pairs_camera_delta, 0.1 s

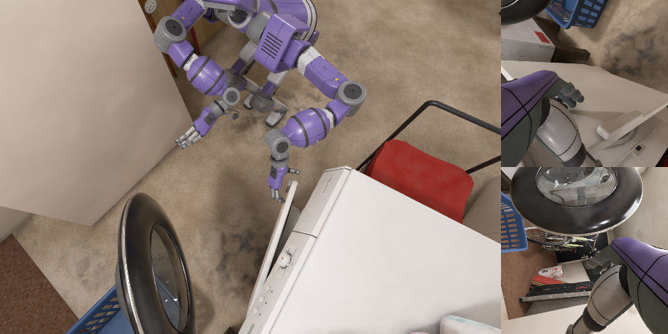R -242 -121 1094, -81 31 49, -15 70 -70, 96, tips 15 -12 123, 21 106 124, 4 106 125, -13 107 122. L 141 67 1065, 63 36 69, 58 -80 -12, 96, tips 15 11 123, 21 -105 124, 3 -106 125, -13 -105 122. Camera 1691, -2 -32 -95

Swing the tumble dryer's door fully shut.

R: position x=+0 y=+0 z=+0 thumb thumb_x=+0 thumb_y=+0 thumb_z=+0 index index_x=+0 index_y=+0 index_z=+0 middle middle_x=+0 middle_y=+0 middle_z=+0 ring ring_x=+0 ring_y=+0 ring_z=+0 | L: position x=+24 y=+7 z=-2 rotation rx=-0.5 ry=+1.2 rz=-0.9 grip=-1 thumb thumb_x=+0 thumb_y=-1 thumb_z=+1 index index_x=+0 index_y=+0 index_z=+0 middle middle_x=+0 middle_y=+0 middle_z=+0 ring ring_x=+1 ring_y=+0 ring_z=+0
